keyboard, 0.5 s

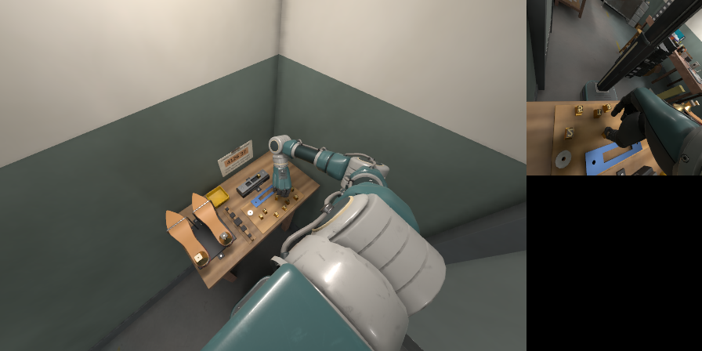R 91 697 395, 0 100 1, 10 1 -99, 13, tips 15 27 124, 15 66 125, 7 44 74, -10 41 66, -22 39 60. Base. Head -42 55. Camera 1580, 0 82 57, 100 0 0

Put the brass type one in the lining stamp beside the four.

> d20 f13 s19 q25
